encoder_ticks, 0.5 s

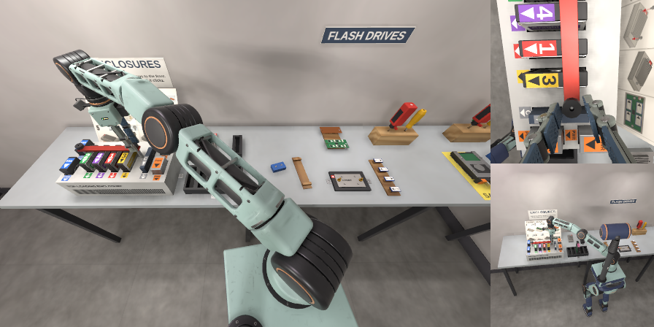R joints -38 67 26 25 -23 90 134, 530 481 195, 0 0 -100, 100 9 0, 36. Torso joints 357. Base. Head -9 53. Camera -6 124 685, 60 -9 -79, -15 -99 0
1610,2814,2341,2328,1781,3075,3572,36,357,0,0,2048,1948,2647

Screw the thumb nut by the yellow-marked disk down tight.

1618,2823,2393,2321,1732,3084,2806,36,357,0,0,2048,1948,2647
